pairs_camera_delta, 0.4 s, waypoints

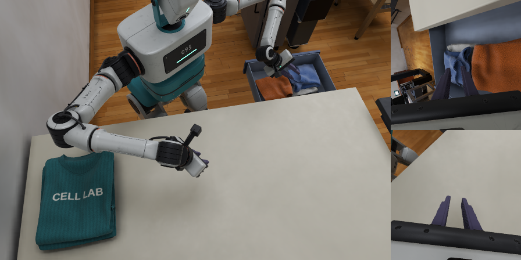R 19 100 939, 33 16 93, 68 65 -35, 30. L 482 -272 1339, 72 20 66, -65 54 54, 26. Base. Camera 1871, -2 -46 -89

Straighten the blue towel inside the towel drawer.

R: position x=+0 y=+0 z=+0 | L: position x=+3 y=-4 z=+2 rotation rx=+4.6 ry=+0.9 rz=+4.2 | base forward=+0 left=+0 turn_left=+0.0
